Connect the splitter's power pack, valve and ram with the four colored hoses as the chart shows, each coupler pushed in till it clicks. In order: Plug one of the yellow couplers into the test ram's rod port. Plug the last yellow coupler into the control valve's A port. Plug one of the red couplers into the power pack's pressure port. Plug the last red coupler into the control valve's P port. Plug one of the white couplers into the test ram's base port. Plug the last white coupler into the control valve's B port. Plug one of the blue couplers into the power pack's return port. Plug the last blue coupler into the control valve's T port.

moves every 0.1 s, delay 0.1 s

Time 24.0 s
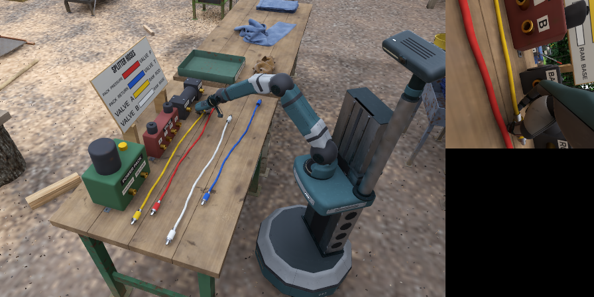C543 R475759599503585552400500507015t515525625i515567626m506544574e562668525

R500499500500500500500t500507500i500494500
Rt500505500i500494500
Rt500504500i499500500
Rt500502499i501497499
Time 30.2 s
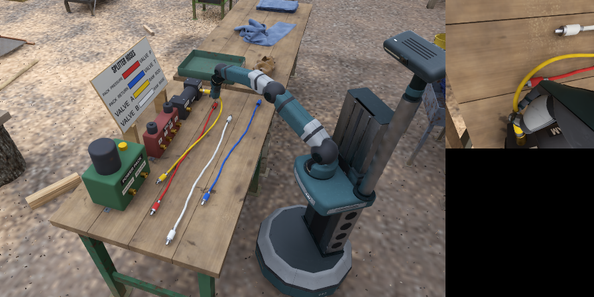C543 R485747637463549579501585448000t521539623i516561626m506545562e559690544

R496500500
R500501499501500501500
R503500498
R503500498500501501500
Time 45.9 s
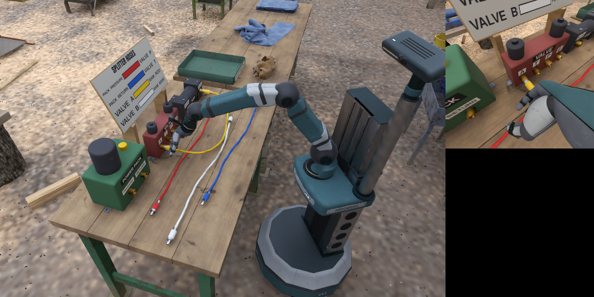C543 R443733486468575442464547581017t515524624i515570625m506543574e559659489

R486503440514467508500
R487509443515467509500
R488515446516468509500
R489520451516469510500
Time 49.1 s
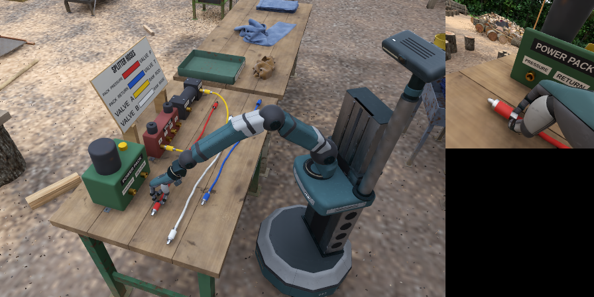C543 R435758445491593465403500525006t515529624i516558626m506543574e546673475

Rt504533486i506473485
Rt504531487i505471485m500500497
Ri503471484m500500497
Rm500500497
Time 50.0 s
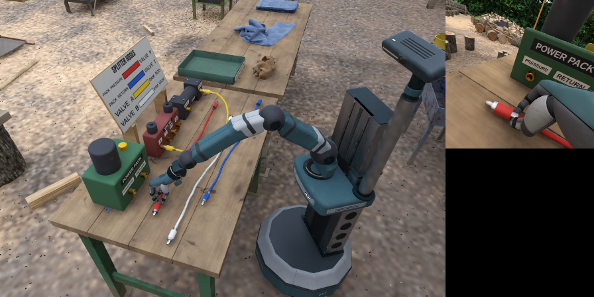C543 R435758445491593465403500525002t514534624i516557625m507544567e546673475

R500482500499501499500
R501477501494507497500m500501498
R502478501489514494500
R502483500484521492500
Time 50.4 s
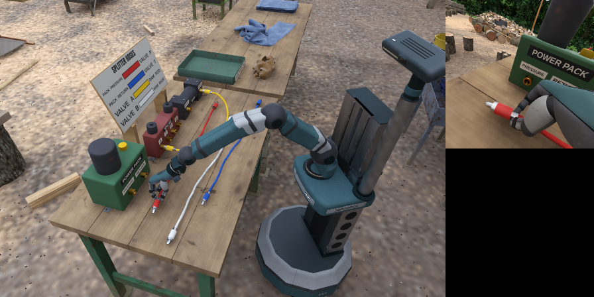C543 R435752445491592463404502528002t514534624i516557625m507544565e548671475

R502487500481525491500
R503492500480527490500
R504495500480528490500
R504497499481528490500
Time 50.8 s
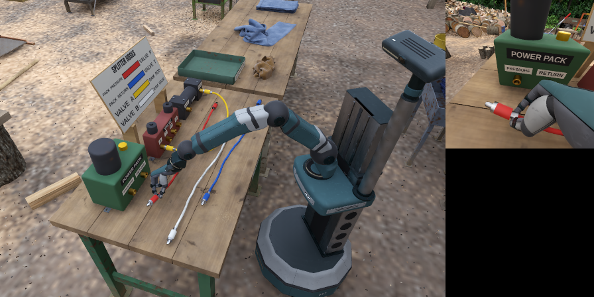C543 R436746444485580442423527558002t514534624i516557625m507545564e550668476

R505498499481529490500
R505498498482529490500
R506499497482529490500
R506500496483530490500
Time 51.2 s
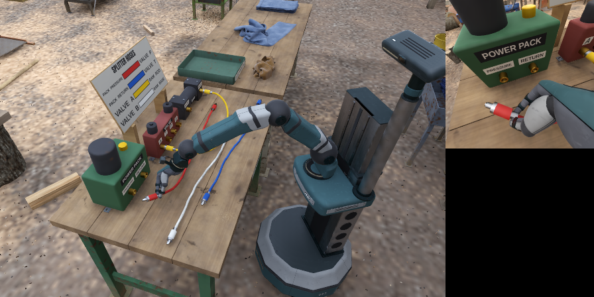C543 R437745443469566432457554572002t514534624i516557625m507545564e551667475

R506502496484530490500
R504502496485530490500
R502503496486529491500
R497504497489525492500
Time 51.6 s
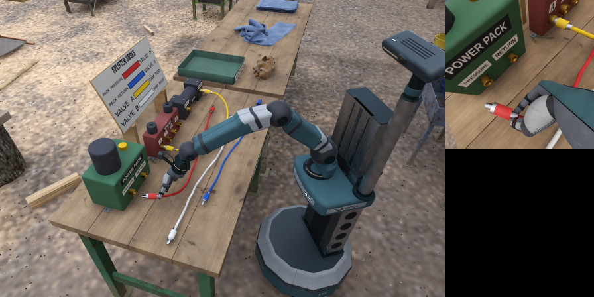C543 R438745442451558435492571569002t514534624i516557625m507545564e552667474

R493505499492520493500
R488505502495513496500
R487506503498507498500
R491503503
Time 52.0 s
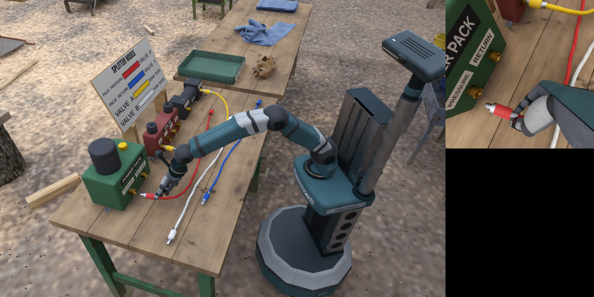C543 R435747441438555444518579558002t514534624i516557625m507545564e548671472

R496501502
hold
R500500500
R499500501
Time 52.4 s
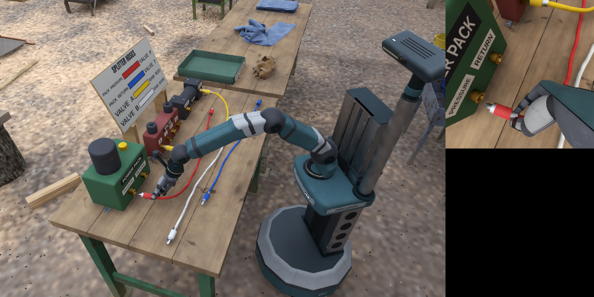C543 R433748442437555445519579558002t514534624i516557625m507545564e546674472

R495502505
R490504509
R489504508
R490501506500500500500
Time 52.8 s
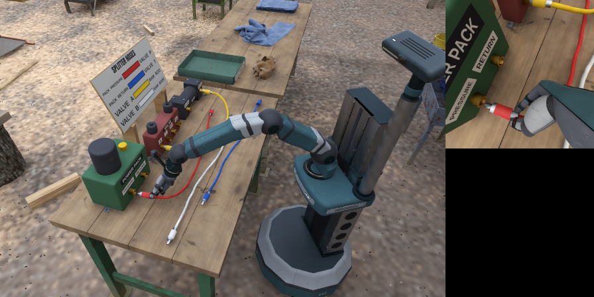C543 R430749445437556446519579558002t514534624i516557625m507545564e544676473

R492499504500501500500
R493499502500502499500
R494499500499503498500
R495497498499505498500
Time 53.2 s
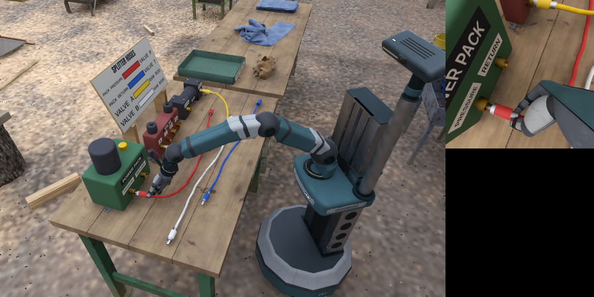C543 R427749446437556446521579558002t513534623i516557625m507545564e542679473

R495497498498506498500
R494497498498506498500
R492497499
R489498501
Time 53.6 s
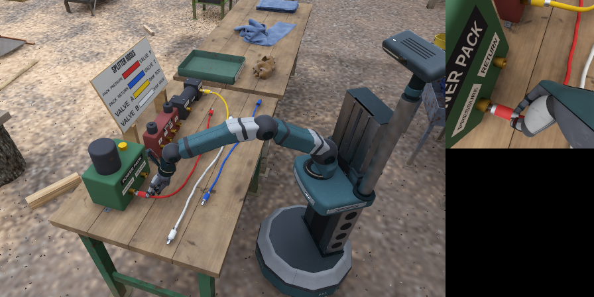C543 R426748445435557450528579554002t512534623i516557625m507545564e540682472

R488499502500500500500
R486498502
R484498503
R484498503500500501500
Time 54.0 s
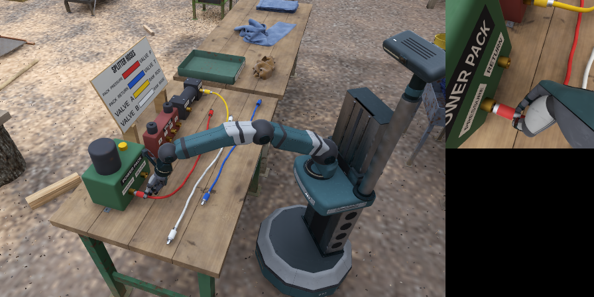C543 R423748444436559450530579554000t509536622i516558625m507545564e536688471

R488498504
R489499503
hold
hold
R494500501
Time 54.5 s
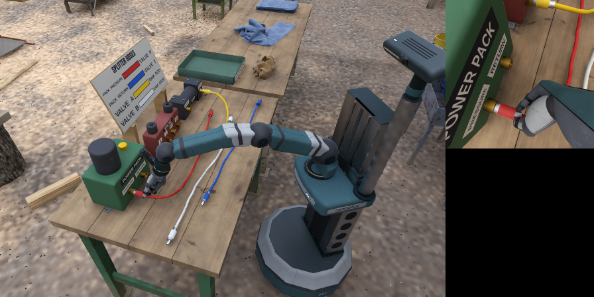C543 R422748445437559450530578555000t508538622i516560626m507545564e535690471

R498500500
R501500499500499502500
R504500498
R503500499500499501500
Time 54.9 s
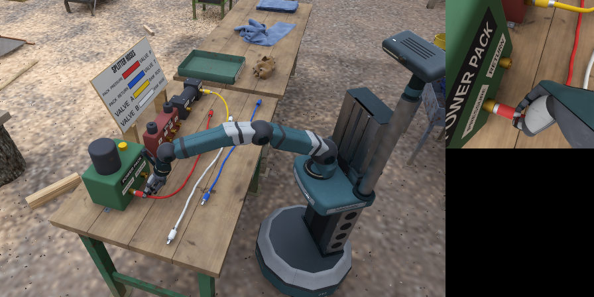C543 R423748445436558450529579554000t510537622i516559626m507545564e537686471

R503500498
hold
R502500498500499500500
hold
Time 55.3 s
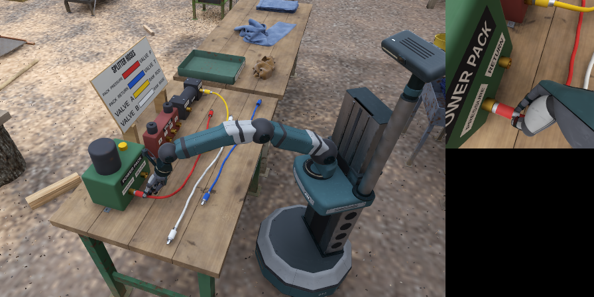C543 R423748445436558450528579554000t512536623i516559625m507545564e538686471

hold
R501499500500500500500
hold
hold
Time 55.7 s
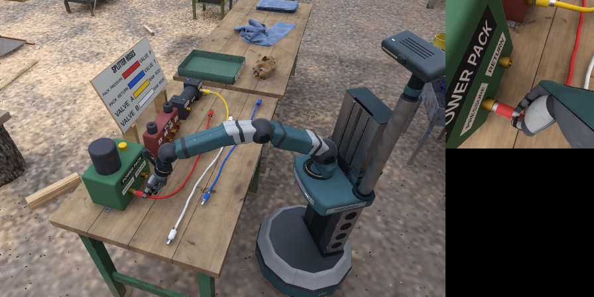C543 R423748444436558449528579555000t512536623i516559625m507545564e538686471

hold
R501499500
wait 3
R500499500
hold
hold
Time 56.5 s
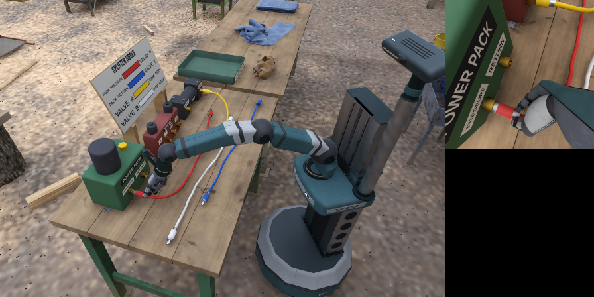C543 R423748445436558449528579555000t511537623i516559626m507545564e537686471

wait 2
R501500499t507525489i506470485
R502500499t506512496i503484493m500499503
Rt504495501i500502499m500499504
R502499500t504488502i499510500m500499509
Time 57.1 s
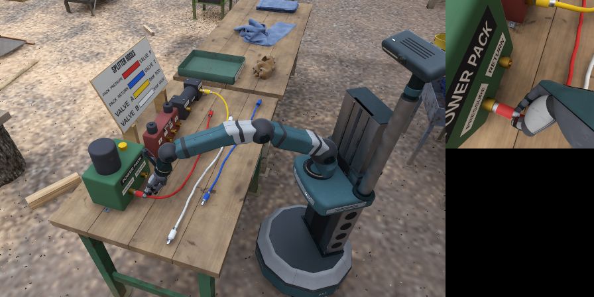C543 R423748445436558449528579555001t512536623i517559625m507544565e538686471

R505494503t503487502i498511500m500500505
R509488508i498511500
R513483514502497501500t500496500i499504500m499500502
R514480520504493502500t500500499
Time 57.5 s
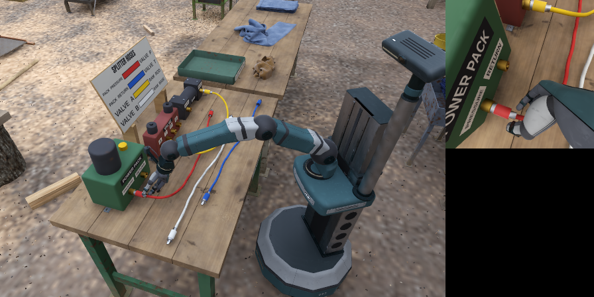C543 R427744447436558449527579556019t515523625i515571625m507544571e541680473

R515476532508484504500i500498500
R516474543512476506500t500501500m500500502
R519479555514474506500
R522487561515475506500
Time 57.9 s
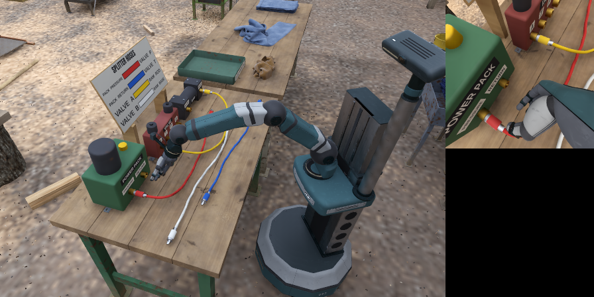C543 R433735460446561442506572569017t515524624i515570625m506543573e548670478

R523494565516477505500
R523497565516479505500
R523498565516481504500
R524498565517481503500
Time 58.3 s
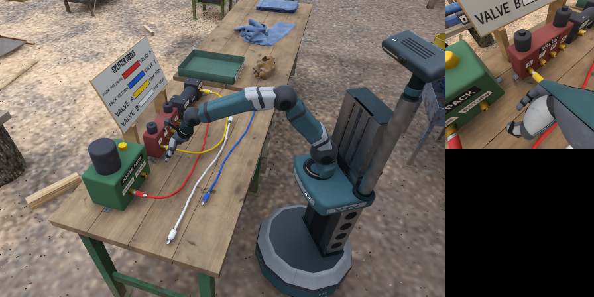C543 R444733490461572442474552582017t515524624i515570625m506543574e561658490

R523499565517481502500
R523499565518482501500
R524499565518482500500
R524498565519482500500
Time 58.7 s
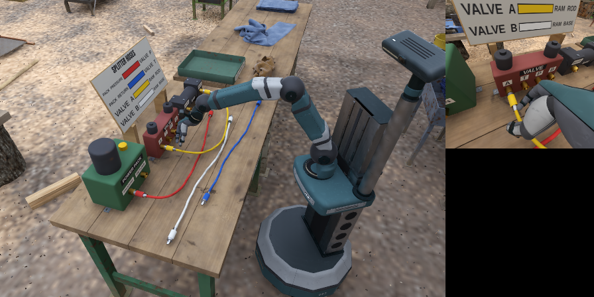C543 R453733513472583452454533583017t515524624i515570625m506543574e566655496

R524498565519483499500
R524499564520483498500
R524500564520483497500
R524499564520483496500
